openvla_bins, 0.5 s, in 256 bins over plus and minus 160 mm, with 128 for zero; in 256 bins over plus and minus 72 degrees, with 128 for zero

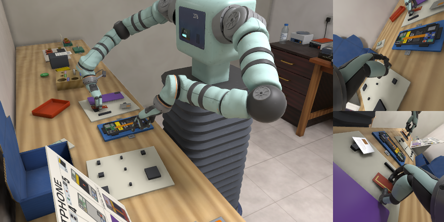R -312 -13 1214, 0 88 48, 44 43 -79, 14, tips 14 20 90, 14 57 91, 6 36 61. L -65 73 919, 1 87 49, 100 1 -3, 0, tips 27 -66 80, 25 -92 102, 5 -34 54. Base. Camera 585, -1 -87 -49

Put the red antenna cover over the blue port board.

128 125 126 128 129 128 0 128 129 128 129 127 128 128 128 124 128 128 128 128 128 128 0 128 128 128 128 128 128 128 128 128 128 128 128
